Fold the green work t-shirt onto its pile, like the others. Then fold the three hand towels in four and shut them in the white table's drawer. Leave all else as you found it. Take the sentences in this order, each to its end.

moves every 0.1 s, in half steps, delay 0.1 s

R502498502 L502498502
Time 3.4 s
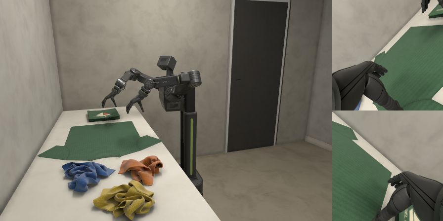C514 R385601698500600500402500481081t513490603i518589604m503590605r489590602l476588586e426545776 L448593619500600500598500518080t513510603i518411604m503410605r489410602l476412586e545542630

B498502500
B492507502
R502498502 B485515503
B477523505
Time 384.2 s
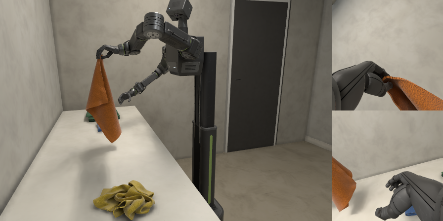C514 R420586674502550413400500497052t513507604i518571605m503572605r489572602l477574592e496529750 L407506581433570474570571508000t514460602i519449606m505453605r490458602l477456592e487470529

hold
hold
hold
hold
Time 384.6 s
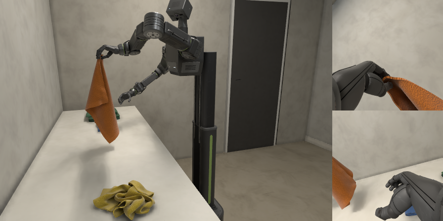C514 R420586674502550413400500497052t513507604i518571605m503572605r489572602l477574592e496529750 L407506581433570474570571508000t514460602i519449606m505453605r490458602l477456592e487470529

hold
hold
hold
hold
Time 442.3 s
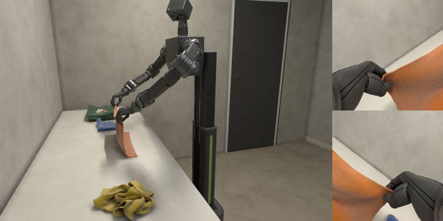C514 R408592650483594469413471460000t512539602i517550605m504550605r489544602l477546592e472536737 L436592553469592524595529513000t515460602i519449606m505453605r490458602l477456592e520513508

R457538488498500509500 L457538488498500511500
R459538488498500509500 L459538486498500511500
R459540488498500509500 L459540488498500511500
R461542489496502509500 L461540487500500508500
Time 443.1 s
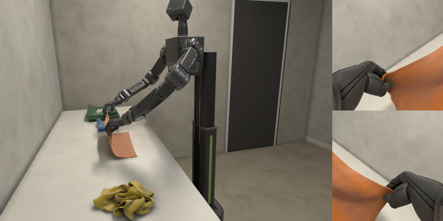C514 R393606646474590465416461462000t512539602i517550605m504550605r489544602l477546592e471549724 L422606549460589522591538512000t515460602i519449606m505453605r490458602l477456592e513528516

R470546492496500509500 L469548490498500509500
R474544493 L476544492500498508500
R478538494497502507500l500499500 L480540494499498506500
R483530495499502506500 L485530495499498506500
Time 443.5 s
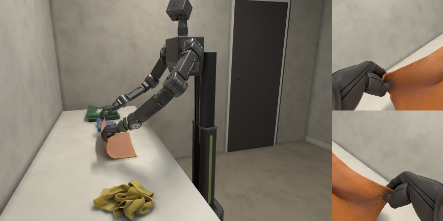C514 R387614644471588463418457462000t512539602i517550605m504550605r489544602l477546592e471555715 L416613547455587522589543512000t515460602i519449606m505453605r490458602l477456592e511537522

R489522496 L489522496
L496512499498500502500
R498504500500500502500
hold
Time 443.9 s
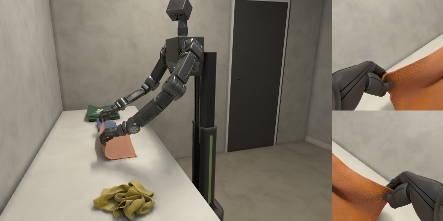C514 R385617644469587463419455463000t512539602i517550605m504550605r489544602l476545592e471558710 L414617547453586522588545512000t515460602i519449606m505453605r490458602l477456592e509541526

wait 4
L500498500
hold
L500496500
hold
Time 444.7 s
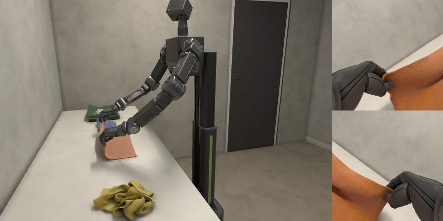C514 R385617644468587463419455463000t512539602i517550605m504550605r489544602l476545592e471558709 L414617547453586521588545512000t515460602i519449606m505453605r490458602l477456592e509542526

hold
hold
B501500500
B507500500
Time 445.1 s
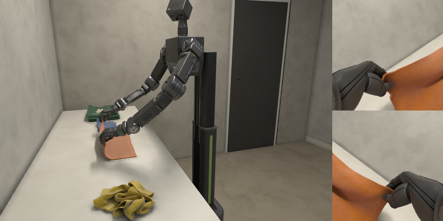C514 R385617644468587463419455463000t512539602i517550605m504550605r489544602l476545592e472558709 L414617546453586521588545512000t515460602i519449606m505453605r490458602l477456592e509541526

B518500500
B531500501
B540500501
B545500501
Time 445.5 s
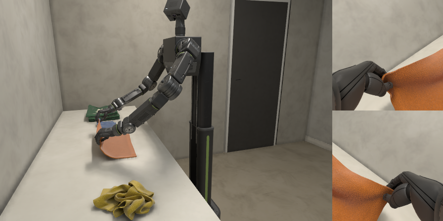C514 R377617641468587463419454463000t512539602i517550605m504550605r489544602l476545592e464558707 L406616544453586521588546512000t515460602i519449606m505453605r490458602l477456592e502542524

B544501501
B538501502
L511494502500500502500 B527500501
R513492504 B514500500
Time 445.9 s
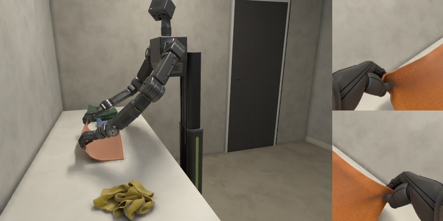C514 R358618635469587463419455462000t512539602i517550605m504550605r489544602l476545592e447558702 L388618538454586521589545512000t515460602i519449606m505453605r490458602l477456592e486541518

hold
hold
hold
hold
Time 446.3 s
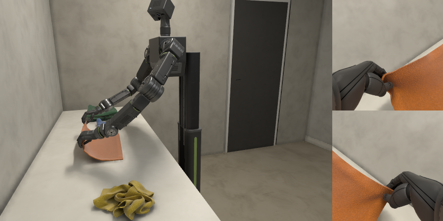C514 R358617635468587463419454463000t512539602i517550605m504550605r489544602l476545592e444558701 L388617538453585521588546512000t515460602i519449606m505453605r490458602l477456592e483541517

hold
hold
hold
hold
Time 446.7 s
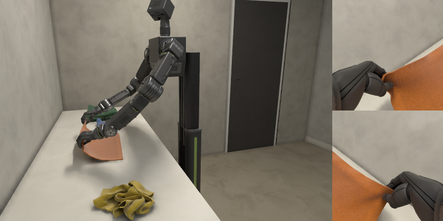C514 R357618634469587463419455463000t512539602i517550605m504550605r489544602l476545592e444558701 L386617537453586521588545512000t515460602i519449606m505453605r490458602l477456592e482542518

hold
hold
hold
hold
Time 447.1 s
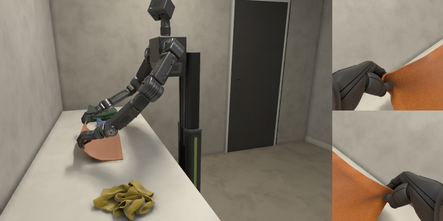C514 R358617635468587463419455463000t512539602i517550605m504550605r489544602l476545592e444558701 L387617537453586521588545512000t515460602i519449606m505453605r490458602l477456592e482542517

hold
hold
hold
hold
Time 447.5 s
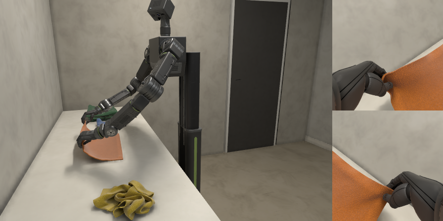C514 R358617635468587463419455463000t512539602i517550605m504550605r489544602l476545592e444558701 L387617537453586521588545512000t515460602i519449606m505453605r490458602l477456592e482542518

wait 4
R509496502 L509496502
R515496505 L515494503
R524494510 L523492506500502500500
R533492512 L530492508500504500500
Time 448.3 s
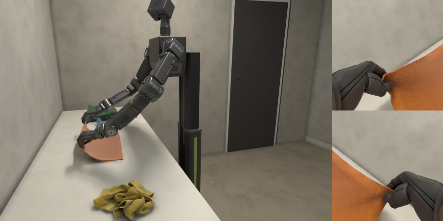C514 R358617635468587463419455463000t512539602i517550605m504550605r489544602l476545592e445558701 L388617538453586521588545512000t515460602i519449606m505453605r490458602l477456592e483541517

R543492514 L539492511
R550492517 L545494514500506500500
R554494518 L552494514500506500500
R556494518 L554494516500506500500
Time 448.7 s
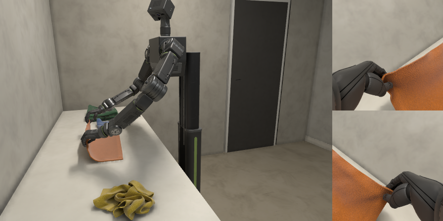C514 R364616637468587463419455463000t512539602i517550605m504550605r489544602l476545592e450559706 L393616539453586522589545511000t515460602i519449606m505453605r490458602l477456592e487540514

R559498519 L556496516500506500500
R559498519 L556498518
R559502519 L556500518e528490486
R558504517 L556504518e526492489
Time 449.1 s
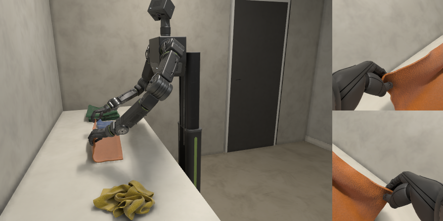C514 R374616640468587463419455463000t512539602i517550605m504550605r489544602l476545592e458560711 L402616541454586523589545508000t515460602i519448606m505453605r490458602l477456592e493539511

R558508517 L556506518e525494491
R558512517 L558510517
R558514517 L559512519
R556516518 L559516519
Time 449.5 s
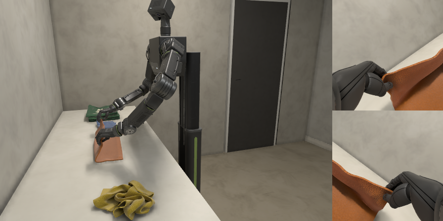C514 R383617643468587463419455463000t512539602i517550605m504550605r489544602l476545592e467560713 L411617544454586524589545507000t515460602i519448606m505453605r490458602l477456592e498538509

R554518518 L557518520
R552520518 L554520516
R552524516 L552524516
R552530516 L550528517
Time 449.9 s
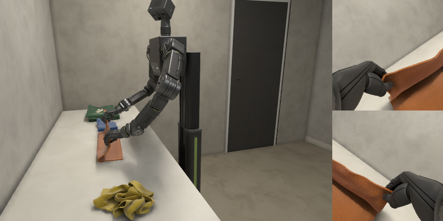C514 R391619645468587463419455463000t512539602i517550605m504550605r489544602l476545592e477561714 L420619547454586524589545507000t515460602i519448606m505453605r490458602l477456592e502538509

R552534514 L550534517
R548540515 L548538515
R541542512 L539542513
R532544510 L531544510
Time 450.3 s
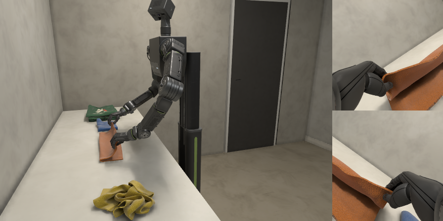C514 R401625648468587463419454462000t512539602i517550605m504550605r489544602l476545592e486562712 L429625549454586524589545507000t515460602i519448606m505453605r490458602l477456592e505541511

R522542508 L522542508
R515540505 L517540505e489522516
R509534504 L511532504
R507526503 L506524501
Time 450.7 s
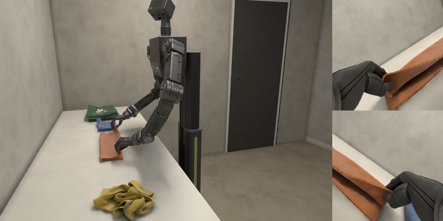C514 R405632649468587463419454463000t512539602i517550605m504550605r489544602l476545592e490564707 L433632551454586524589545507000t515460602i519448606m505453605r490458602l477456592e505545514

L502514502
hold
hold
hold
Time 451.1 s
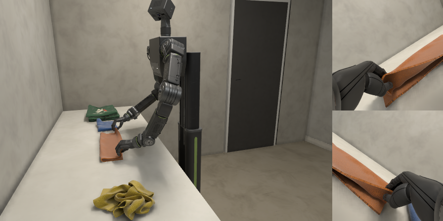C514 R406636649468587463419454463000t512539602i517550605m504550605r489544602l476545592e490566705 L433636551454586524589545507000t515460602i519448606m505453605r490458602l477456592e504547515

hold
hold
R500500502
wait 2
R498500500 L498500498
R498500498 L495500495
R498500498500502500500 L490500492
R500500498 L490500490
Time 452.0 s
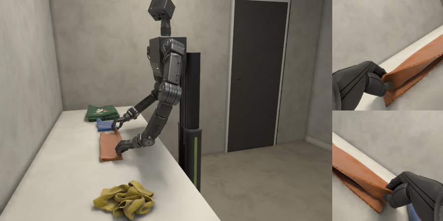C514 R405636649468587463419455463000t512539602i517550605m504550605r489544602l476545592e490566704 L433636550454586524589545507000t515460602i519448606m505453605r490458602l477456592e504547515

R500500498 L488498490
R500500498t506531479 L490500492t504470479i497526487
Rt505523487i499481492m500491496r500501500l500502500 Lt502478487i498521491m499508496r500498500l499499500
Rt502506497i500491497m499495498r500504500l500504500 L498500498t499495498i498511496m499502499r500495500l499495500
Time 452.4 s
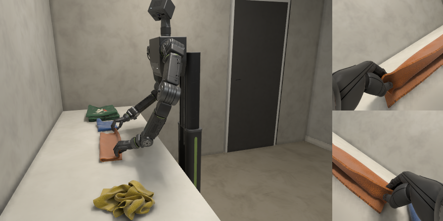C514 R405636649468587463419455463000t512539602i517550605m504550605r489544602l476545592e490566704 L431636549454586524589545507000t515460602i519448606m505453605r490458602l477456592e503547515

Rt500493502i499498500m499499500r500505500l500505500 L500498500t498509502i499504499m499499500r500493500l500495500
Rt499491503l500504500 Lt499511503i500504499m500498501l500494500
Rt500491503i498498500 Lt498512503m500497500
Rt500491502i499501500m500501500r500503500l500504500 Lt498511502i500502498m500496500r500497500l500496500
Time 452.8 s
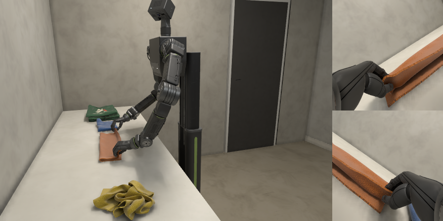C514 R405636649468587463419455463002t512535603i519550606m503550606r489547602l476549592e490566704 L430636548454586524589545507000t514463602i518448606m503453605r490453602l477452592e502547515

Rt500496500i500503500m500503500r500504500 Lt499505500i500499499m500495500r500497500l500496500
Rr500503500 Lt500502500i500497500m500497500r500497500
Rt500501499 Lt500499499m500499500
Rt500500499i500502500m500501500r500501500l500502500 Lt500501500i500496501m500498500r500497500l500497500
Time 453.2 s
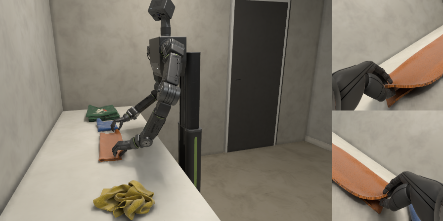C514 R405636648468587463419455463012t512526605i518551606m503551605r489552602l476553592e490566704 L430636548454586524589545507012t512474605i518450605m503448605r490449602l477447592e502547515

Rt500497500i500503500m500503500r500503500l500503500 Lt500502500i500496500m500497500r500497500
Rt500497500i500503500
hold
Rt500498500i500502500m500502500r500502500l501502500 Lt500502500i500498500m500498500r500498500l500498500
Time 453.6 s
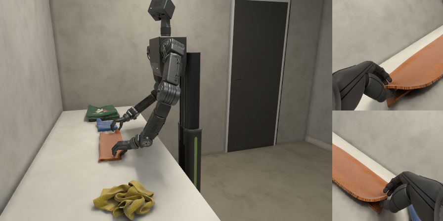C514 R405636648468587463419455463017t512524604i518554606m503554605r489554602l476556592e490566704 L430636548454586524589545507017t512475605i518446605m503445605r490445602l477444592e502547515

Rt500497500i500503500m500503500r500503500l501504500 Lt500503500i500497500m500497500r500497500l500497500
Ri500503500r500503500l500503500 Lr500497500l500497500
hold
Rt500498500i500502500m500502500r500502500l500502500 Lt501503500i500498500m500498500r500498500l500498500
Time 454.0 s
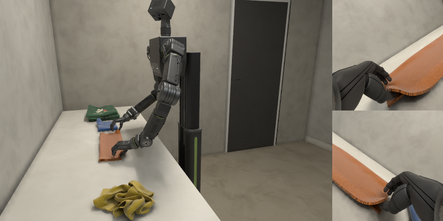C514 R405636648468587463419455463023t512522604i518557606m503557605r489558602l477559592e490566704 L430636548454586524589545507023t512478605i518443605m503442605r490442602l477441592e502547515

Rt500496500i500503500m500503500r500503500l500503500 Lt501504500i500497500m500497500r500497500l500496500
Rm500503500r500503500l500503500 Lr500497500l500497500
Lt500502500
hold
L502498502
hold
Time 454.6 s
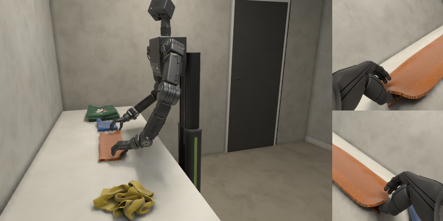C514 R405636648468587463419455463030t512518604i518560606m503561605r489561602l477562592e490566704 L431636548454586524589545507029t513482605i518440605m503439605r490439602l477438592e502547515

hold
R504498501i500501500 L504500501i500499500
R509498504 L509498502
R516496507m500501500r500501500l500501500 L517496503t500501500m500499500r500499500l500499500
R524494510 L528492507
R531490514t500499500i500501500m500502500r500502500l500502500 L538490507t500502500i500499500m500498500r500498500l500498500
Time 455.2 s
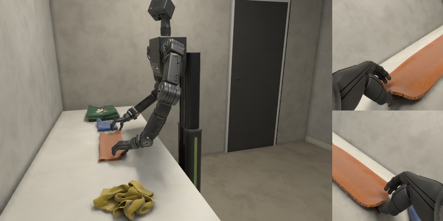C514 R406636649468587463419455463031t512518604i518561606m503561605r489561602l477563592e491566704 L431636548454586524589545507030t513482605i518439605m503439605r490439602l477437592e503546515

R538484517m500501500r500501500 L544484508m500499500r500499500
R541480521t500498500i500502500m500502500r500502500l500502500 L546480507t500502500i500498500m500498500r500498500l500498500
R539474521503496495500 L540474509499504496500
R535470522508492490500t501498500i500502500m500502500r500502500l500502500 L534470508497506493500t500502500i500498500m500498500r500498500l500498500
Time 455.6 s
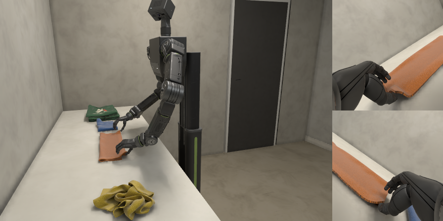C514 R411634651468587463419455463033t512517604i518562606m503562605r489563602l477565592e496564706 L438633549454586524589545507033t513484605i518438605m503438605r490437602l476435592e507544513

R530464521512488488500t501498500 L525464505496506489500
R527460521513488485500t500498500i500502500m500502500r500502500l500502500 L521460504493506487500t500502500i500498500m500498500r500498500l500498500
R525454522513486485500t500498500 L517454505493508485500t500502500
R522450520513486483500t500498500i500502500m500502500r500502500l500502500 L517448503493508485500t500502500i500498500m500498500r500498500l500498500
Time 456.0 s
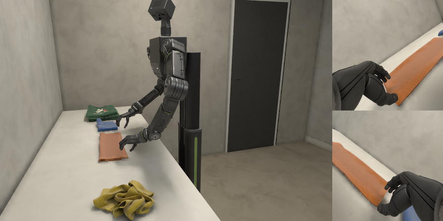C514 R417628655475591467418462457037t513515604i518564606m503565606r489565602l477567592e495557718 L443628550460589523591540504037t513485605i518436605m503436605r490435602l476434592e511539509

R520446519513486483500t500498500e423424586 L515444503495508485500t500502500i500498500
R518442519515486485500t500498500i500502500m500502500r500502500l500502500 L513440504495508487500t500502500i500498500m500498500r500498500l500498500
R512444518513488485500 L509442504495508487500
R507450515512490488500t500498500 L507448503496506489500i500499500
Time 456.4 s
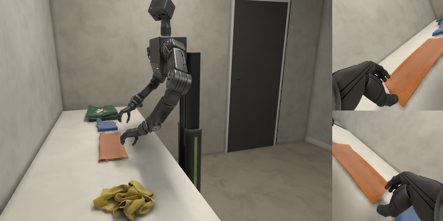C514 R420621658485595472419472449041t513513604i518566606m503566606r489566602l477568592e484545733 L446621550468592521594533499041t512487605i518434605m503434605r489434602l476432592e514531504

R504460511508492490500t500499500i500501500 L502458502496504491500t500501500
R504468509507494493500 L502468502497504494500
L502480502
hold
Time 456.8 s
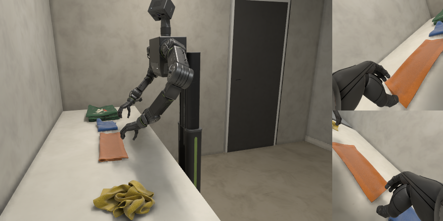C514 R421612660493597478420481442044t512511604i518567606m503567606r489568602l477569592e474535739 L447612551475595519596526495043t512489605i518433605m503433605r489432602l476431592e515524501

R502496502
hold
hold
hold
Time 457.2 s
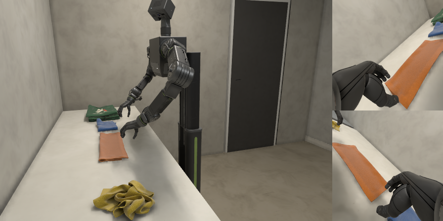C514 R421611661494598479421483442044t512511604i518567606m503567606r489568602l477569592e472534740 L447611551475595519596526494043t512489605i518433605m503433605r489432602l476431592e516523501

hold
hold
L502500500
L502502498
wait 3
R500498502500498500500r500501500l500501500 L498498502497502496500i500499500r500499500l501499500
R499496504502494500500t500499500i500501500m500501500 L496496503495506493500t500501500i500498500m500499500r500498500l501498500
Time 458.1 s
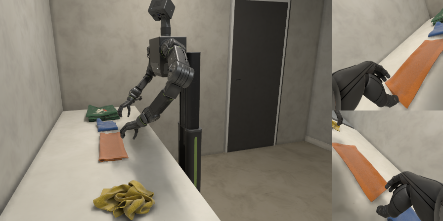C514 R421611661494598479421483442044t512511604i518567606m503567606r489568602l477569592e472534740 L447611550475595519596526494043t512489605i518433605m503433605r489432602l476431592e516524501

R497492505504490499500 L493494505492510489500
R495490507506486497500t500498500i500502500m500502500r500501500l500501500 L491492504489512486500t500502500i500498500m500498500r500498500l500498500
R496486509507482497500 L487492505486516482500
R494484511509478496500t500498500r500502500l500502500 L483492505484520479500t500503500i500498500m500497500r500498500l500498500e447476492
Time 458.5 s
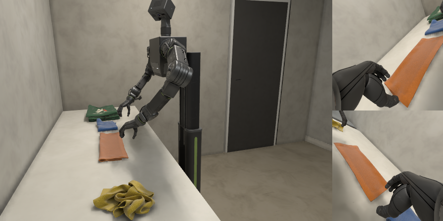C514 R421610661496598480423484438045t512510604i518568606m503568606r489569602l476571592e469531741 L446611551481597516597521489046t512490605i518431605m503432605r489430602l477428592e514522500

R492482512511476496500 L481494508481522475500
R490482514511476496500t500498500i500502500m500502500r500502500 L479494508479524474500t500503500i500498500m500498500r500498500l500499500
R490482514511476496500 L479496508479524474500i500498500m500498500r500498500l500499500
R491482516511476496500t500498500r500502500l501501500 L479496506479524474500t500503500i500498500m500498500r500497500l500498500
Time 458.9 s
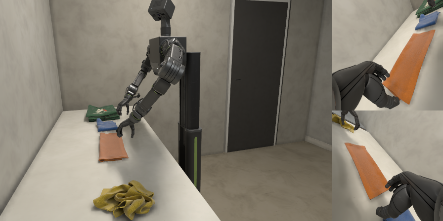C514 R420608663500599486432490428049t512509604i518570606m503570606r489570602l476573592e460524742 L443610551495600507597506476051t512492605i518429605m503429605r489429602l477426592e504519499

R491480516511476496500 L481496506479524474500i500498500m500498500e416468508
R490480514511476496500t500498500i500501500m500502500r500502500l500502500 L481496506479524474500t501502500i500498500m500498500r500498500l500498499e419474514
R490480512509476496500l500501500 L480498504482526479500i500498500e434482515
R490482512509476496500t500498500i500502500r500502500l500501500 L478500504485530485500t500502500i500498500m500498500r500498500l500498499e446488515
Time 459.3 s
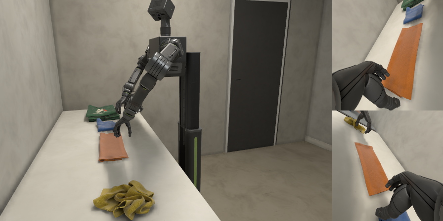C514 R418605666504600492441496419052t512507604i518571606m503571605r489572602l477574592e453517742 L440610552508600496593491465055t512495605i518427605m503427605r489426602l477424591e491514500

R490480512507476497500 L480500504491534494500t500502500e461492512
R490480512508476498500t500498500i500502500m500502500l500501499 L480502504494538499500t500502500i500498500m500498500r500498500e471496510
R488480512508476498500 L480504504497540505500l499496499e477498508
R488480512508474500500i500502500r500502500l500502499 L480508502499540504500t500502500i500498500m500498500r500498500e477498508
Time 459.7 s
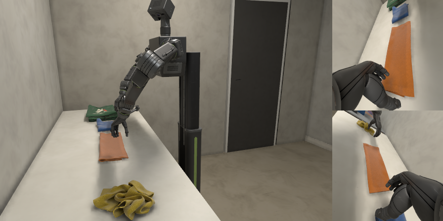C514 R415602668506600499454502411055t512505604i518573606m503573605r489574602l477575592e450513742 L436610552514598485583480448059t513497605i518425605m503425605r489424602l478425592e483512503

R486480511508474500500 L478512504499540504500l499496499e472500512
R486480511506474499500t500498500i500502500m500502500l499504499 L478514502499540504500t500502500i500498500m500498500r500498500l500497499e466498515
R484480511506476499500l499504499 L476514503499540506500e461496518
R484480511506476499500t500497500i500502500m500502500r500502500l499505498 L476516503499540506500t500502500m500498500l500498499e453490521
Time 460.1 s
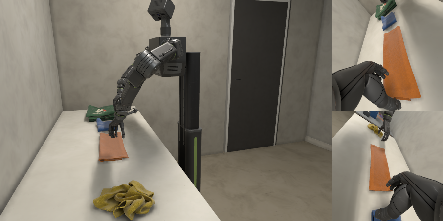C514 R413599671506600504467506406058t512504604i518575606m503575605r489576602l477574592e449511742 L432612553509598482569481430063t513499605i518423605m503423605r489422602l477422591e479512504

R484484511508478500500l500503499 L478518502501536504500i500499500r500499500e444484527
R486486511508480500500 L483518505506532501500e437478533
R487488509509482502500t500498500i500502500m500502500r501502500l500503499 L480518502508526500500r500499500e436478537
R485490509507482503500 L471524499509522502500e483528518
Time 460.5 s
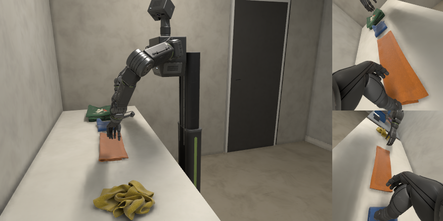C514 R410596673506599509480510403063t512501604i518577606m503577605r489577602l477578591e447510742 L428615553503598482553483417066t513500605i518421605m503421605r489421602l477422590e471510508

R483490509509480502500r500501500 L467532496511520502500e531576502
R481488510509480502500t500498500i499502500m501502500r500502500l500501499 L471540495516522499500t500501500i500499500m501499500r500499500l500497499e557606499
R480488510511476502500 L477548494522526498500e546614518
R478492510511474502500m500502500r500502500l500502499 L481558496524526499500e525606536
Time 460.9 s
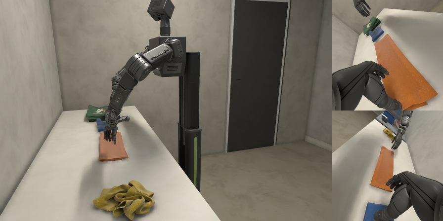C514 R407594675503599514491514401067t512500604i518579606m503579605r490579602l477580590e446511741 L423620554501599487542488410067t513501605i518421605m503421605r489420602l477421590e471518510

R478494510511476502500 L486564501518520501500e509590545
R480498510509480502500i500501500 L493564503513512502500
R483498509509484502500 L497558505
R487498509506486501500 L501550504
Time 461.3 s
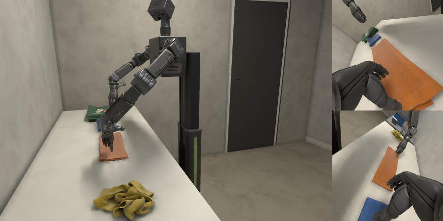C514 R403593676500598520504520402070t512498604i517580606m503580605r490581602l477580590e444512739 L420630554501600498530498405068t512502605i518420605m504420605r489420602l477419589e474534517

R493498505506490501500 L502538502500502502500
R496498503504492501500 L502528500
L502516500
hold
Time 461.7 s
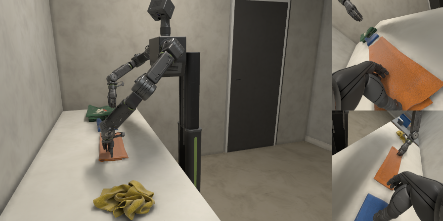C514 R401593678498597523511523403070t512498604i517581606m503580605r490581602l477580590e443513738 L419638554501600500529500404068t512502605i518420605m504420605r489420602l477419589e474541522

hold
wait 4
R504498497
hold
hold
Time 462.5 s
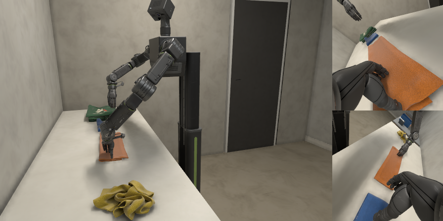C514 R401593678497597524511524404070t512498604i517581606m503580605r490581602l477580590e442514738 L419639554501600500529499404069t512502605i518420605m504420605r489420602l477419589e474541523

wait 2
L502500500
L502502500
L502504500
L502506500
